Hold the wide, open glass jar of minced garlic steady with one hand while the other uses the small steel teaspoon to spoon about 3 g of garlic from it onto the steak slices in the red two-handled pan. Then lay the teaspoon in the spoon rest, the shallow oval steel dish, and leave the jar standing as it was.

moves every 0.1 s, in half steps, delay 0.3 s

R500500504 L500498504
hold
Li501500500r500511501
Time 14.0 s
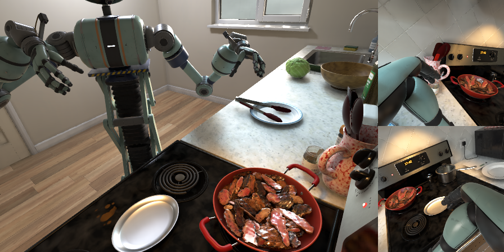C531 R408551414572568511510505401096t515488623i521606624m504606625r487607622e308571443 L550571460463567435431527567096t515512623i521394624m504394625r487393622e515613542

Li502500500m501500500r500542494
Li502500500m502500500r502563467
Lr503551448
Lr503523456
hold
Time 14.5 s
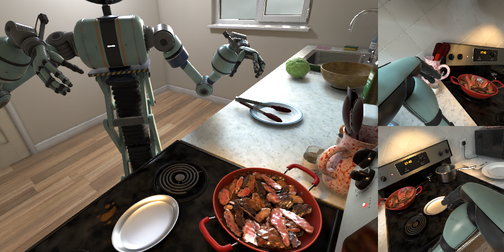C531 R408551414572568511510505401096t515488623i521606624m504606625r487607622e308571443 L550571460463567435431527567096t515512623i523395624m505394625r488450602e515612542

Lr500500492
Lr500499496
L499500502
L498500499499500502500
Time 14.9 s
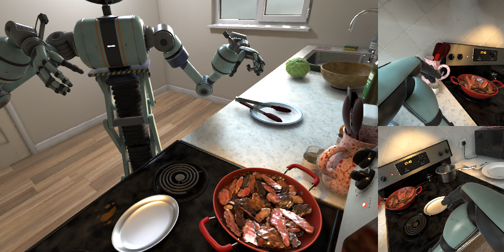C531 R408551414572568511510505401096t515488623i521606624m504606625r487607622e308571443 L550571460463567435431527567096t515512623i523394624m506394625r490460568e515612542

L500500493500500504500
L499502486500500507500
L497502477501500510500
L496504472503500511500
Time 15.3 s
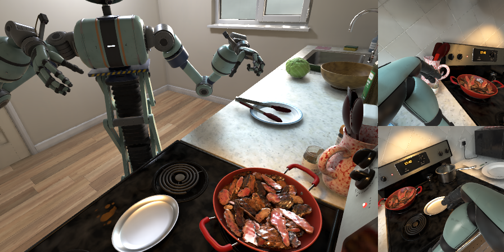C531 R408551414572568511510505401096t515488623i521606624m504606625r487607622e308571443 L550571459462566435430526567096t515512623i523394624m506394625r490459566e515613541

L495506466503500514500e518494466
L493508458504500516500e518494459
L492508451505498519500
L488508446505498519500
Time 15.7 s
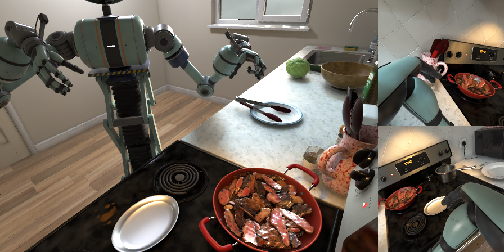C531 R408551414572568511510505401096t515488623i521606624m504606625r487607622e308571443 L548573451455563437428517568096t515512623i523394624m506394625r490459566e517612538

L486510442506498520500
L483510439509496520500
L483512436511494521500
L480516432513494522500
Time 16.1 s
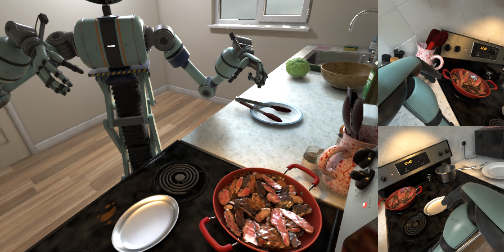C531 R408551414572568511510505401096t515488623i521606624m504606625r487607622e308571443 L546575440448560439426505567096t515512623i523394624m506394625r490459566e520610531

L480518429514492520500
L477518430515490518500
L477520430516488516500e524474444
L478524433518486516500e525470447
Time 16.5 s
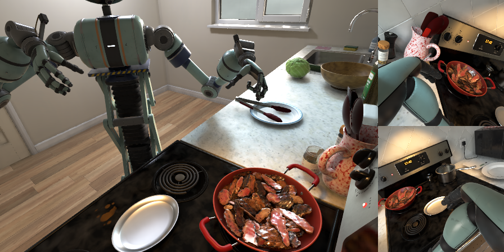C531 R408551414572568511510505401096t515488623i521606624m504606625r487607622e308571443 L541579423441557442424484562096t515512623i523394624m506394625r490459566e524607523

L480526437518484513500e523468446
L483528439517480510500e521466445
L487532443518478509500e520466447
L492532448517476506500e519464446
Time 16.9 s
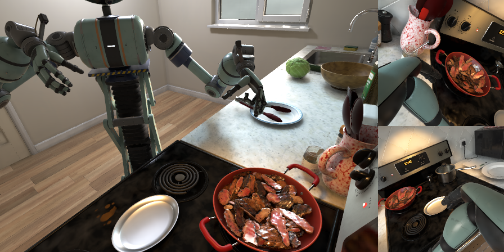C531 R408551414572568511510505401096t515488623i521606624m504606625r487607622e308571443 L537583410441558444421470553096t515512623i523394624m506394625r490459566e529602514

L497534454518472501500e517462449
L506536459514470499500e514462450
L513534466514470497500e513464452
L519534472513468494500e512464453
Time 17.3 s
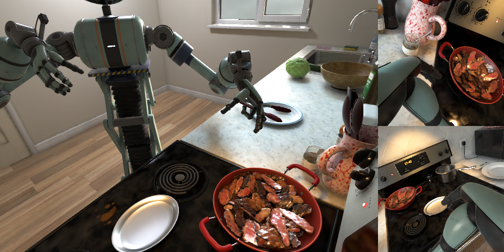C531 R408551414572568511510505401096t515488623i521606624m504606625r487607622e308571443 L535591397448563442414460533096t515512623i523394624m506394625r490459566e534595507

L529532480510466492500e508466456
L537530485506466490500e505468461
L543528491506466487500e504470463
L549524497502466485500e504470463
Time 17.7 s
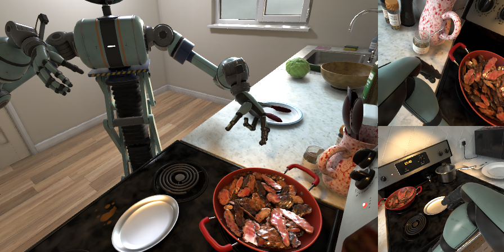C531 R408551414572568511510505401096t515488623i521606624m504606625r487607622e308571443 L540599390465571439408462508096t515512623i523394624m506394625r490459566e538586502

L553520504500468484500e502474466
L556514508499470483500e501476468
L561510511497470482500e498480468
L562506514497470482500e497482470
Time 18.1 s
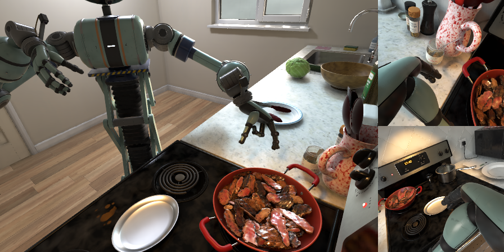C531 R408551414572568511510505401096t515488623i521606624m504606625r487607622e308571443 L553606388492575434405474481096t515512623i523394624m506394625r490459566e541579499

L560504517495474481500e498482473
L558500521494476482500e497484475
L555498521494478482500e496488476
L554494523493480484500e494492475
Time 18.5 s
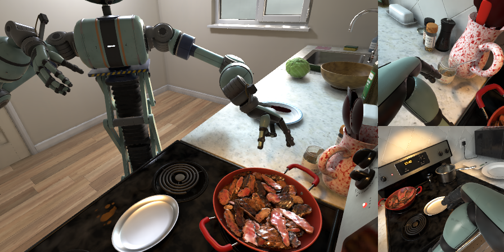C531 R408551414572568511510505401096t515488623i521606624m504606625r487607622e308571443 L565607390514573433408485464096t515512623i523394624m506394625r490459566e544572498

L549494523493482484500e493496477
L543492521494486487500e493496477
L537494520496488488500e493498477
L531492519495490490500e493500477
